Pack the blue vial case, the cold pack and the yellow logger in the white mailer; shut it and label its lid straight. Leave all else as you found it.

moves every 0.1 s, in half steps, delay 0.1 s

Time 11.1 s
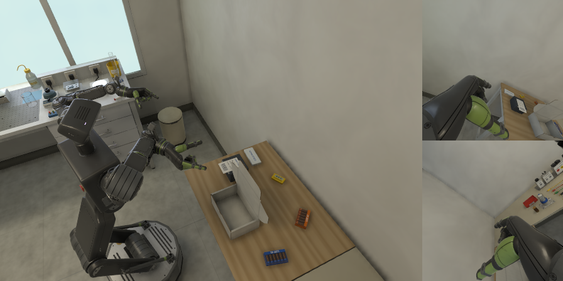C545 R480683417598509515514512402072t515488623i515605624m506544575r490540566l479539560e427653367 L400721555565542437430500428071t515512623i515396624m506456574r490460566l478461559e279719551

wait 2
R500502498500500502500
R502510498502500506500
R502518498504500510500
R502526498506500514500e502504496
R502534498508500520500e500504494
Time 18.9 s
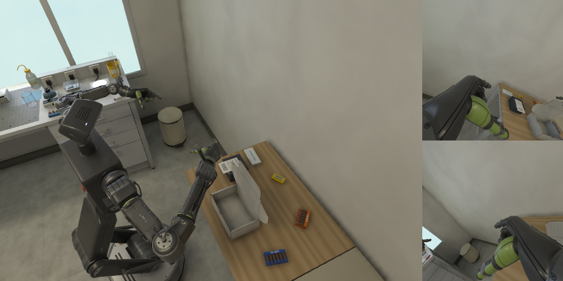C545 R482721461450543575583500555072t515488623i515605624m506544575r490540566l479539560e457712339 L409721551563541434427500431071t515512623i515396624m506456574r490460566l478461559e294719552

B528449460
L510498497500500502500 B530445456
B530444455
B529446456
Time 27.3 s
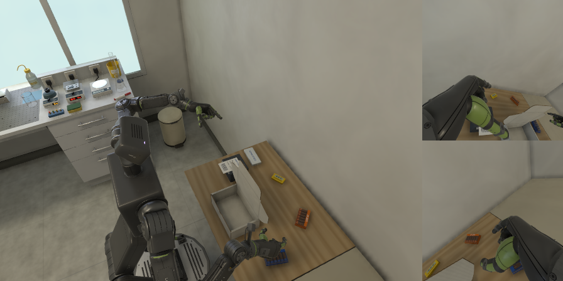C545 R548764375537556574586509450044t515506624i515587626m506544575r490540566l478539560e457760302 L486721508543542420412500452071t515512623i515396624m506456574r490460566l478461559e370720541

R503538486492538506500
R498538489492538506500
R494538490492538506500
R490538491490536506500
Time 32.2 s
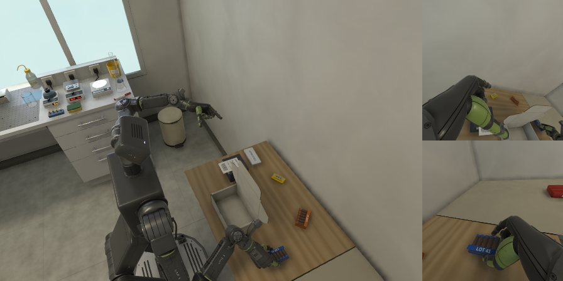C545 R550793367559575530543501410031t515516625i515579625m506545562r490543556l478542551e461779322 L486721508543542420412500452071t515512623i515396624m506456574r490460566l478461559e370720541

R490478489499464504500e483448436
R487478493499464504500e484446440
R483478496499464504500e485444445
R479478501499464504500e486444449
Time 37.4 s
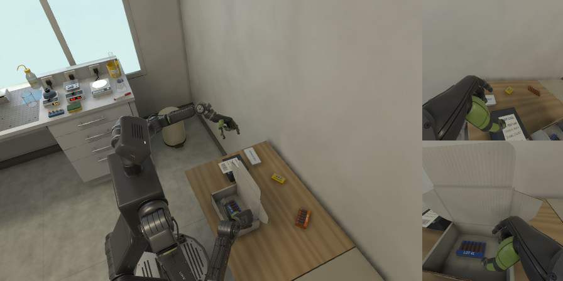C545 R516778408481579558597505525041t515509624i515585626m506543574r490540566l479539560e474748302 L514757519530560425407501464049t515497625i515409626m506456575r491460566l479461560e404751537

R518492451496514501500 L532542514508504502500m500500499
R515490454496514501500e491430477 L528538513508504502500
R515490456498514500500e480458481 L528536511508502502500
R510492457500512498500e460516488 L529534509506502501500
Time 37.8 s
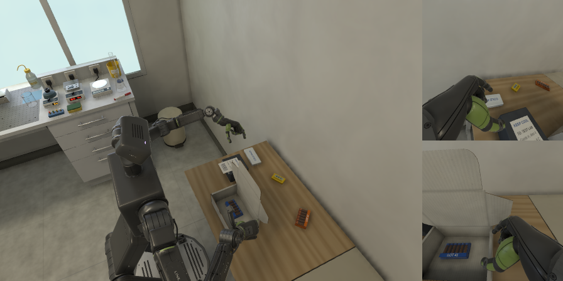C545 R521776395486580558599508512041t515509624i515585626m506543574r490540566l479539560e470729294 L523769522525565429405501468049t515497625i515409626m506456574r490460566l478461560e416754533

R511494453500514498500e443556490 L527534509506502501500
R512492451500514498500e443560496 L527534509508504502500
R516490444503516495500e438554499 L532542512507504504500
R525490430508520492500e424552498 L547558518509504504500
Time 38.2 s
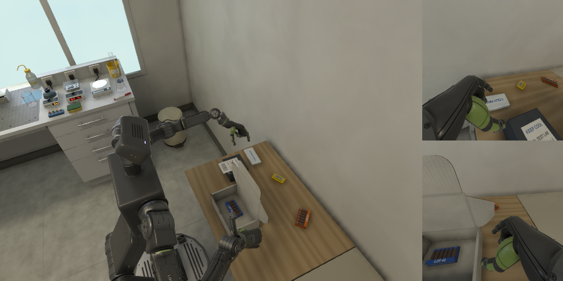C545 R524775387492580560600507503041t515509624i515585626m506543574r490540566l479539560e461738293 L529776524523568431405501470049t515497625i515409626m506456574r490460566l478461560e422754530

R530490427511520490500e428544501 L549562518512506503500
R530490444511514490500e454526503 L540550514510504502500
R523494466508508494500 L525532508506502501500
R510496486 L509514504
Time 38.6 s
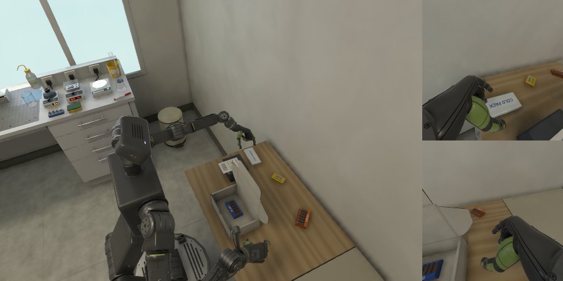C545 R531773373505576565600501491041t515509624i515585626m506543574r490540566l479539560e447747293 L538788528518573434403500474049t515497625i515409626m506456574r490460566l478461560e437752523

L500500502502500500500
hold
hold
R498498501 L498498501
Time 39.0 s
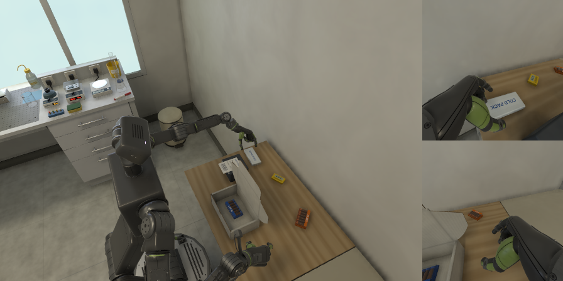C545 R533773371507575566599500489041t515509624i515585626m506543574r490540566l479539560e446748293 L540790528517574435403500474049t515497625i515409626m506456574r490460566l478461560e440751522

hold
R499498504
R499496506
R497496503
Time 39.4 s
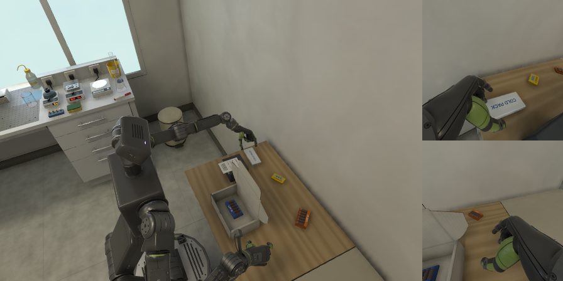C545 R533773372507575566599500489041t515509624i515585626m506543574r490540566l479539560e447748293 L540790528517574435403500474049t515497625i515409626m506456574r490460566l478461560e440751522

hold
hold
L507512489500496500500
L517528480500492500500
L519538472500492500500
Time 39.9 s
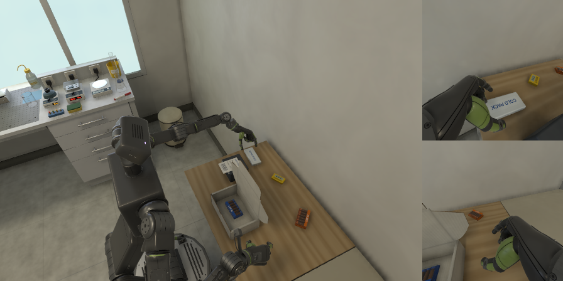C545 R533773372507575566599500489041t515509624i515585626m506543574r490540566l479539560e447748293 L540791528518574436404500473049t515497625i515409626m506456574r490460566l478461560e440752521

L517538471t500497500i500503500
L511534474t500494500i500505500r500500499l501500499
L505528479t500498500i500502500r501500500l501500500
L504522484500498498500t500493500i500506500r500500499l500500499
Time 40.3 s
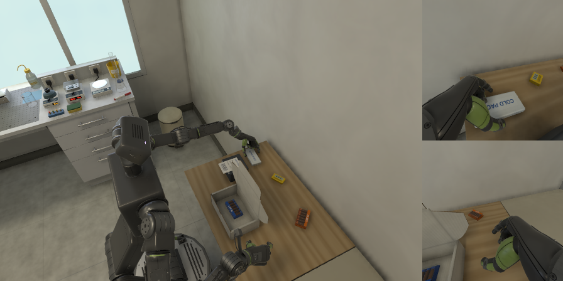C545 R533773372507575566599500489041t515509624i515585626m506543574r490540566l479539560e447748293 L545799522520574436405500470045t515494625i515412626m506456574r490460566l478461560e443755517

L499526485t501483499i501517499m500500497r500499498l500500498
L497528487t501480498i501519498r500500497l501500497
Lt501475496i502520496m500500497l501499497
Lt501475496i502521496m500500497r501500497
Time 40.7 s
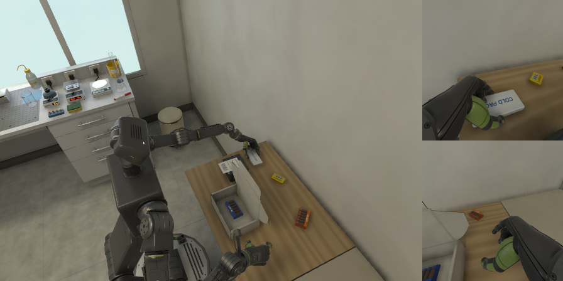C545 R532773372507574566599500489041t515509624i515585626m506543574r490540566l479539560e447748293 L546800520523575438405503469035t516489625i515421626m506456572r490460563l479461558e443756516

Lt501468493i503528493m500500497r501500497l501499498
L493520496m500500497l500500498
L491512496m500500497r500500497l500500498
L491496496m500500497l500500498
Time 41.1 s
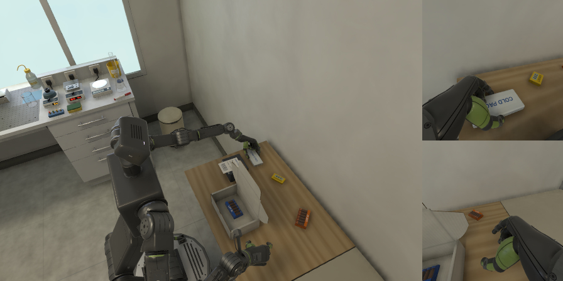C545 R532773372507574566599500489041t515509624i515585626m506543574r490540566l479539560e447748293 L546800520522576438405503469034t517488625i516422625m506456568r490460561l479460555e443756516

L493476496
L496468499m500500497r500499498l500499498
L496474501
hold
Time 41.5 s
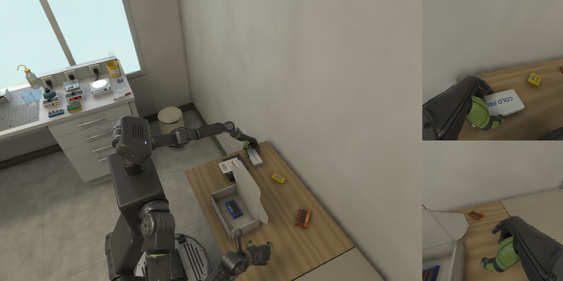C545 R533773372507575566599500489041t515509624i515585626m506543574r490540566l479539560e447748293 L546797519521575437405501469034t516487624i516421625m506456565r490460558l478460553e441756517

Li502528494m500499499r500499499l500499499
hold
hold
Lt502470494i503529493r500498499
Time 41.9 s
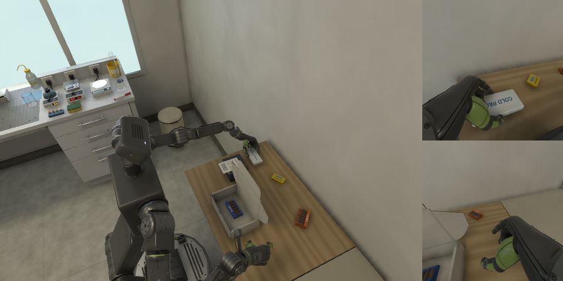C545 R533773372507575566599500489041t515509624i515585626m506543574r490540566l479539560e447748293 L545796519521574437405500469034t516487624i515420625m506455563r490459557l478458551e441756518

L497494503
hold
hold
hold
